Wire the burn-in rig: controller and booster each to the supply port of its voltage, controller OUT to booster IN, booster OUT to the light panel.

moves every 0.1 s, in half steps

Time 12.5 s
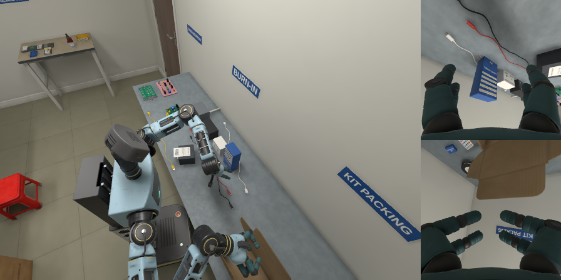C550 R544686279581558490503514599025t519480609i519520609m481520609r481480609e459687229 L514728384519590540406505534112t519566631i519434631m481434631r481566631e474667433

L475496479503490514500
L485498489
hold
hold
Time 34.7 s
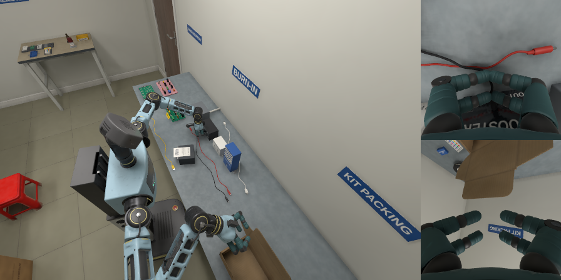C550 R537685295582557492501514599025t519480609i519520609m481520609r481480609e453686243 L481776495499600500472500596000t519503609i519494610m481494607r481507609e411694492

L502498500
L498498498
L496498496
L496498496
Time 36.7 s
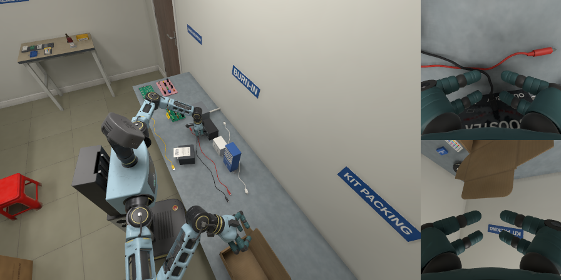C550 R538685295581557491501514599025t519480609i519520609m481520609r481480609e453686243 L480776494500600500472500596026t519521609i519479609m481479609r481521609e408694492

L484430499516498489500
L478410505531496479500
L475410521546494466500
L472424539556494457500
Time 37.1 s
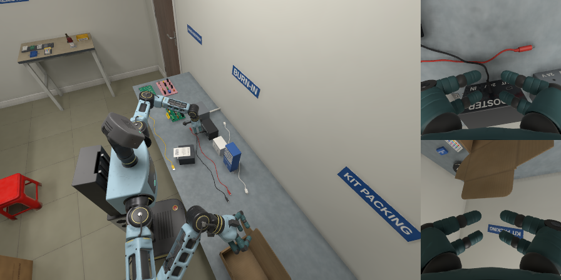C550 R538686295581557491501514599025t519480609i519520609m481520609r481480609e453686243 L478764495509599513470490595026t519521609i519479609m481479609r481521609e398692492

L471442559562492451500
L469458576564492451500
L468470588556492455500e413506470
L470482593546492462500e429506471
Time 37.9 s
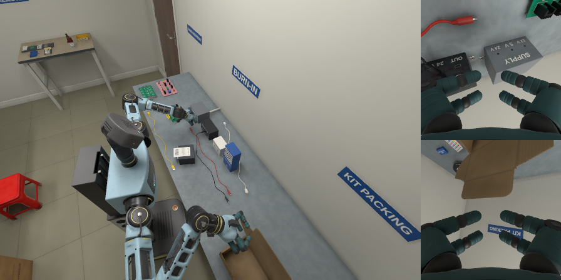C550 R538685295581557491501514599025t519480609i519520609m481520609r481480609e453686243 L471754518540572556454463581026t519521609i519479609m481479609r481521609e375693485

hold
hold
L498500500
hold
B499504500
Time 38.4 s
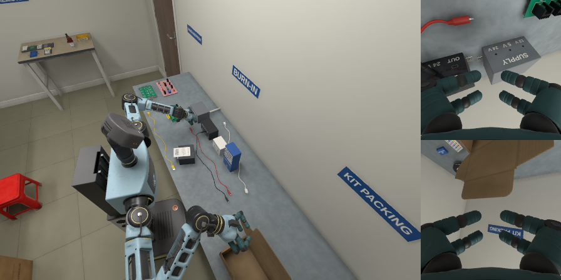C550 R538686295581557491501514599025t519480609i519520609m481520609r481480609e453686243 L470754519540572557454463580026t519521609i519479609m481479609r481521609e375693485

B496515500
B492530499
B489543499
B488549499
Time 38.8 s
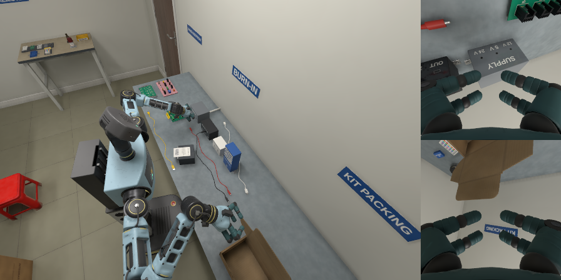C550 R531686307581558491501514599025t519480609i519520609m481520609r481480609e448686253 L464754531540572557454462580026t519521609i519479609m481479609r481521609e369693495

B488548499
B490541499
B493528499
hold
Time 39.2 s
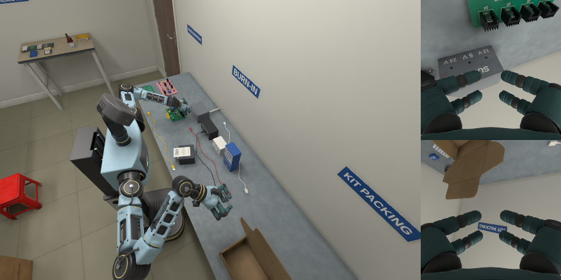C550 R523685322581557491501514599025t519480609i519520609m481520609r481480609e439686269 L457755547541572556454463581026t519521609i519479609m481479609r481521609e362693511

hold
hold
L500498498
hold
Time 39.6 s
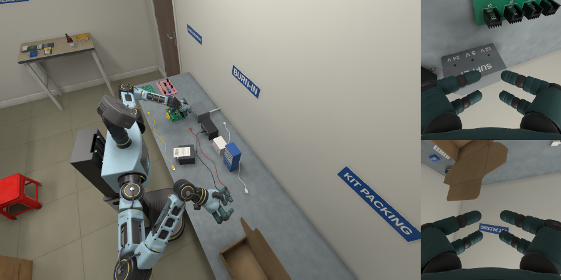C550 R524686320581558491501513599025t519480609i519520609m481520609r481480609e439686269 L458754544540572557454462580026t519521609i519479609m481479609r481521609e362693511

hold
hold
hold
hold
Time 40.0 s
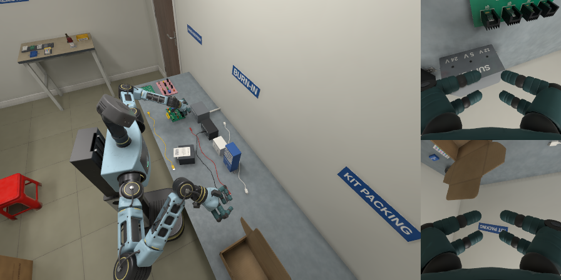C550 R523685321581557491501514599025t519480609i519520609m481520609r481480609e439686269 L457754545540572556454463581026t519521609i519479609m481479609r481521609e362693511

hold
hold
hold
L491498516496498500500
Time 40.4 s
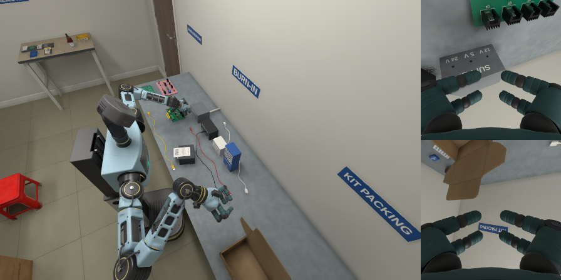C550 R523685321581557491501514599025t519480609i519520609m481520609r481480609e439686269 L457754545540572556454463581026t519521609i519479609m481479609r481521609e362693511

L486498535490496502500
L473500563476494511500
L466502582461494520500
L462504590447492526500
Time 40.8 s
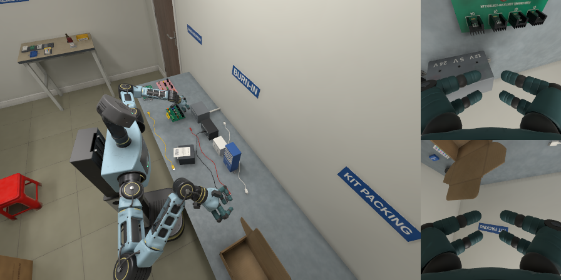C550 R523685321581557491501514599025t519480609i519520609m481520609r481480609e439686269 L453755555533582547454471584026t519521609i519479609m481479609r481521609e362692511

L464508586439494531500
L467520576435494533500
L473536565435496533500
L480556549449496526500
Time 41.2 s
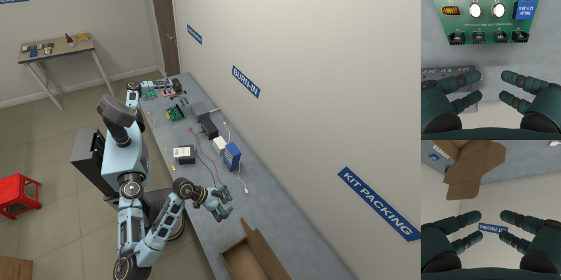C550 R523685321581557491501514599025t519480609i519520609m481520609r481480609e439686269 L448760567515598516454493589026t519521609i519479609m481479609r481521609e374692516

L486572533465496518500
L491568516
L492554506
L494530502
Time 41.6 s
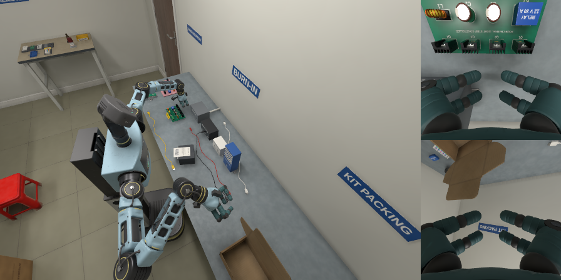C550 R524685321581557491501514599025t519480609i519520609m481520609r481480609e439686269 L446770570509599504453500588026t519521609i519479609m481479609r481521609e387693518

L496514500
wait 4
L498498498
hold
L500496496
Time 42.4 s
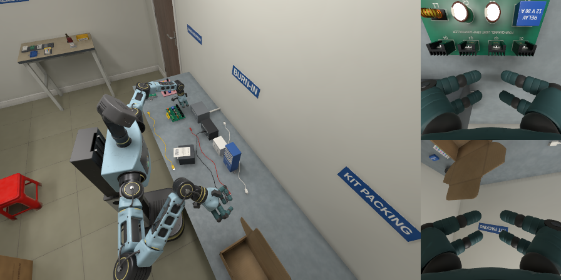C550 R523685321581557491501514599025t519480609i519520609m481520609r481480609e439686269 L446772570509599505453500588026t519521609i519479609m481479609r481521609e387694518

hold
hold
hold
L498512498
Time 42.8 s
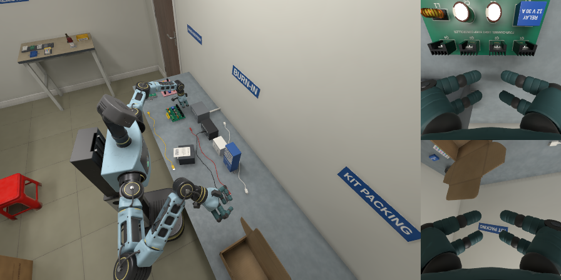C550 R523685321581557491501514599025t519480609i519520609m481520609r481480609e439686269 L446771570509599505453500588026t519521609i519479609m481479609r481521609e387694518

L500526498
L500540500
L502548500
L500548500
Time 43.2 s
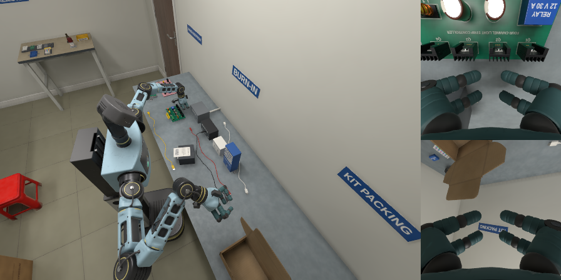C550 R523685321581557491501514599025t519480609i519520609m481520609r481480609e439686269 L446777570509599505453500588026t519521609i519479609m481479609r481521609e389695518

L498544500
L498532498
L496524498
L494514494
